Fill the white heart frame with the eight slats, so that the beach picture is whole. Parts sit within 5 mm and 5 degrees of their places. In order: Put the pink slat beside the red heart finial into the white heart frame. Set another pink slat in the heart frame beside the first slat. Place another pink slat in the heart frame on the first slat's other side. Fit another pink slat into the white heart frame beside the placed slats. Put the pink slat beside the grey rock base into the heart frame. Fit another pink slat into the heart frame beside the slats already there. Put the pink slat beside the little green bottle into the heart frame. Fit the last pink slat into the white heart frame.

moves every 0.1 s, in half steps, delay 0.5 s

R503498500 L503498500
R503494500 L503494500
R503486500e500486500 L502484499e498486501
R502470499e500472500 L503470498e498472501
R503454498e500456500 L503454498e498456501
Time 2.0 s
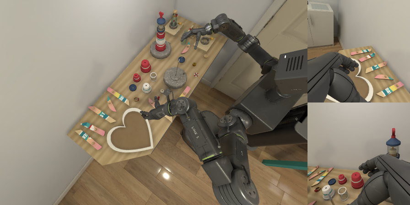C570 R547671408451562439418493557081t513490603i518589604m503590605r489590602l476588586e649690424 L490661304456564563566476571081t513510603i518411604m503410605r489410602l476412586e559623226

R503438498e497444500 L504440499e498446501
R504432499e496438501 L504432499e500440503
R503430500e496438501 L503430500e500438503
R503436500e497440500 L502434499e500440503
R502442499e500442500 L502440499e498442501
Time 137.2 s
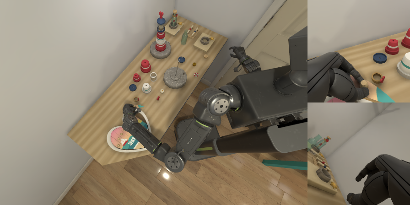C570 R632711426483571569468430564016t513520604i513559605m506537562r492534555l482533550e684704317 L461720322536583543578499437005t513475605i513451606m506463554r491465548l482466544e523675245

L510534463500550500500e446462522
L507526473500530500500e465476516
hold
Lt500492498i501506498
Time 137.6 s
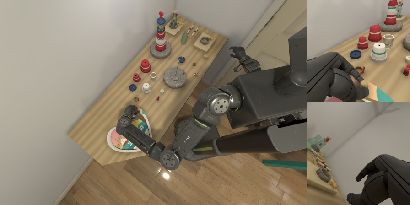C570 R632711426483571568468430564016t513520604i513559605m506537562r492534555l482533550e684704317 L468721315552583521537500407005t513475605i513451606m506463554r491465548l482466544e514672249

Lt500494499i501504499m500500501r500500501l501500501
hold
Lm500500502r500501502l501500502
L500502500t501494498i501506498
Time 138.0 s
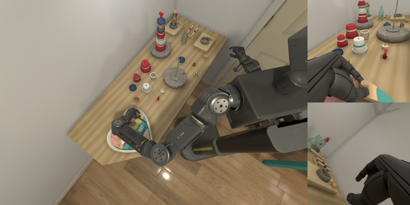C570 R632711426483571568468430564016t513520604i513559605m506537562r492534555l482533550e684704317 L470726310556582508513501401005t513475605i513451606m506463554r491465548l482466544e508667251

L501510504e494496505
L500522507500498500500e489494508
L500530507e489500513
L501532504e494504512
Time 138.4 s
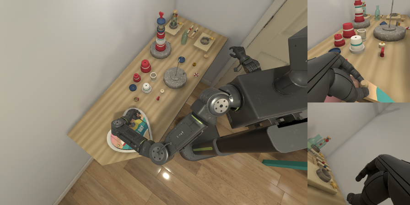C570 R632711426483571568468430564016t513520604i513559605m506537562r492534555l482533550e684704317 L470727309556582506510500401005t513474605i513450606m506463555r491465549l482466544e507667251

L499522498498498501500
L498514494
L498508494
L499508496
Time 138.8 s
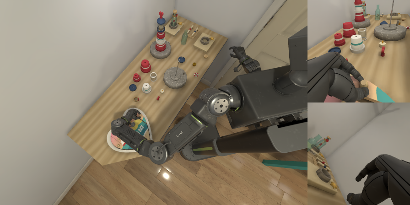C570 R632711426483571568468430564016t513520604i513559605m506537562r492534555l482533550e684704317 L470728309556582506510500401005t513474604i514450606m506463556r492465550l482466546e506666252

L502510499
L500510500t500496499i500504499
L503508500t500499500i500501500
Lt500501500i500499500
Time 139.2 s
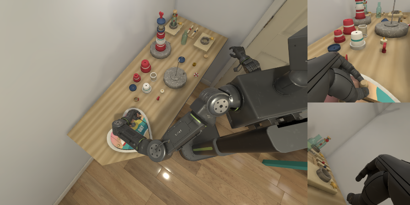C570 R632711426483571568468430564016t513520604i513559605m506537562r492534555l482533550e684704317 L469732310556582506512500401005t513474604i514450606m506463556r492465551l482466546e505667253

Li500499500
Lt500502500i500498500
Lt500503500i500497500
Lt500507500i500492500m500500501r500500501l500500501
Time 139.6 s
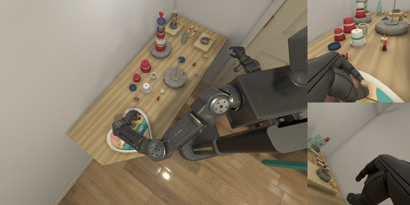C570 R632711426483571568468430564016t513520604i513559605m506537562r492534555l482533550e684704317 L469734309556583506512500401005t513474604i513450606m506463556r492465551l482466546e505668254

Lt499508500i499490499m500501503r500500502l500501502
Lt499508500i499490499m500501504r500501504
Lt499506500i499493499m500500504r500501503l500501502
Lt499505500i499496500
Li499500500m500500502r500500501l500500501
Lt498503500i500503500r500500501l500500502
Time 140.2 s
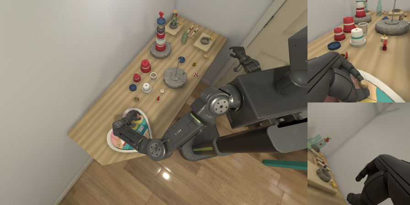C570 R632711426483571568468430564016t513520604i513559605m506537562r492534555l482533550e684704317 L469735309556583506512500401009t513477604i514447606m506463557r492465551l482466546e505668254

Li500504500
hold
Lt498501501i500503501
hold
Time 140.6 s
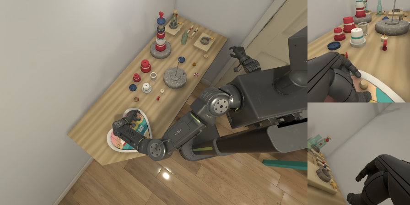C570 R632711426483571568468430564016t513520604i513559605m506537562r492534555l482533550e684704317 L469735309556583506512500401020t513483604i513437605m506463561r492466554l482467548e505668254

Lt498500501
L502496499i501503499
L502480499t498499500
L503458500504500502500t498502500i501500500
L513426508515496514500t500508499i500491500
L527402520526492526500t501511499i499486500
L552390534534488537500t501508500e600510423
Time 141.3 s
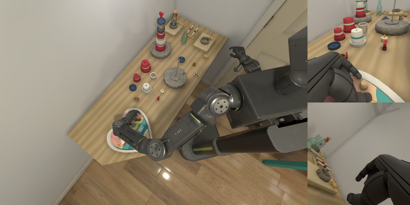C570 R632711426483571568468430564016t513520604i513559605m506537562r492534555l482533550e684704317 L469734309556583506512499401020t513484605i512440606m506464562r492466555l482467550e505668254

L572388544535488539500t501503500e622538436
L591400558523492525500e611550459
L601412565507496507500e573538482
L599424572489504485500
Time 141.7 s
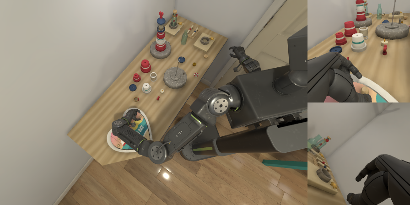C570 R631711426483571568468430564016t513520604i513559605m506537562r492534555l482533550e684704317 L469728310553584510513503401025t511488605i513437606m506464562r492466555l482467550e506666252

L592432572475508469500
L574442565470510465500
L560452553471510467500
L539468533481508477500
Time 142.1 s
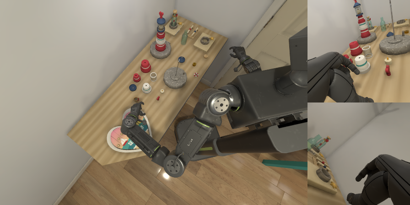C570 R632711426483571569468430564016t513520604i513559605m506537562r492534555l482533550e684704317 L480712318537589525515521403035t512493605i512428605m506464562r492466555l482467550e522669241

L523482518
hold
L506496501499500498500
hold
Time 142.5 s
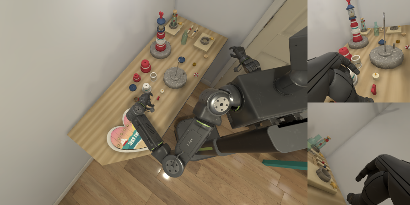C570 R632711426483571569468430564016t513520604i513559605m506537562r492534555l482533550e684704317 L493702328549586514514508401035t513493604i512428605m506464562r492466555l482467550e521668241

hold
hold
hold
hold
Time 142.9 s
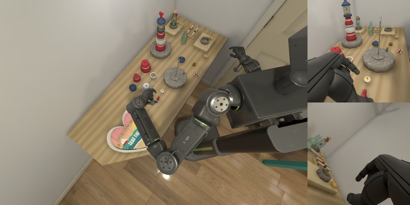C570 R632711426483571568468430564016t513520604i513559605m506537562r492534555l482533550e684704317 L497698331556583507512500401035t513493604i512428605m506464562r492466555l482467550e514665243

hold
hold
hold
hold
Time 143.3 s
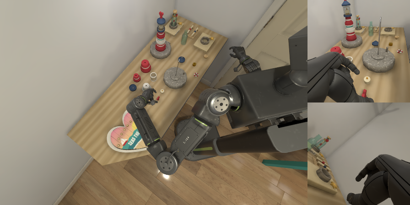C570 R632711426483571568468430564016t513520604i513559605m506537562r492534555l482533550e684704317 L497698331556583507512500401035t513493604i512428605m506464562r492466555l482467550e514664243

hold
hold
hold
hold
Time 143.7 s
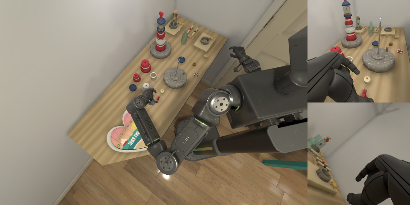C570 R632711426483571568468430564016t513520604i513559605m506537562r492534555l482533550e684704317 L497698331556583507512500401035t513493604i512428605m506464562r492466555l482467550e514664243

done
